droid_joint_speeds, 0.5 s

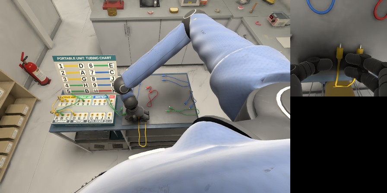R joints 74 29 -119 118 -71 -27 -68, 462 -147 13, -6 -12 -99, -39 -91 14, 24, tips 0 -24 158, 15 23 160, -15 23 160. Torso joints 919. Base. Head -25 58. Camera 119 -36 900, 47 -22 -85, -43 -90 0

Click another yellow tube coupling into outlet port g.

[0.00, 0.00, 0.00, 0.00, 0.00, 0.00, 0.00, 0.90, 0.000, 0.007, 0.000, 0.000, -0.010, 0.000, 0.000, -0.010, 0.000, 0.000, 0.000, 0.000, 0.000, 0.00, 0.00]
